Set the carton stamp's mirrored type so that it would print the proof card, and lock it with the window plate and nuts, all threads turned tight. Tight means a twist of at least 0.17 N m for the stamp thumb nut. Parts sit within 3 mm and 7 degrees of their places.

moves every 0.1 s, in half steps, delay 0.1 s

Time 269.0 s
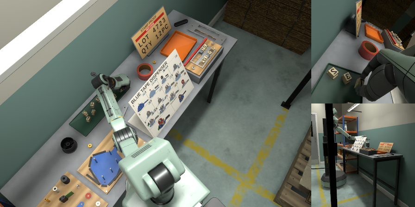C560 R442846484495600508577499563007t519537648i522573650m508553583r487549574e459794378

R463476450500488500500i501488496m500500496r500501497
R445486426500482498500
R435494413500480498500m500500497r500501497
R431498406498478500500
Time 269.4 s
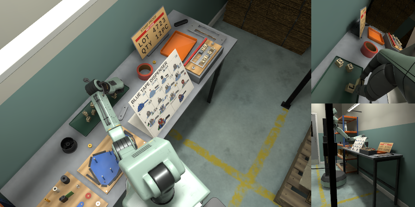C560 R432841471495600508570498571007t519537649i521573650m508553579r487549571e458802370

R430500404498476500500m500501498r500501497
R429502406498478500500
R433506411498478500500
R440510419498480502500m500500499r500501500
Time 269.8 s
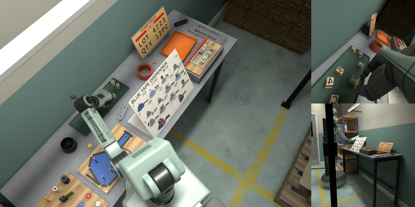C560 R417840450494600507557498582007t519537649i521573650m508554576r487551568e456812355

R458522441498486502500
R475530467498492500500
R489538487
R496538498
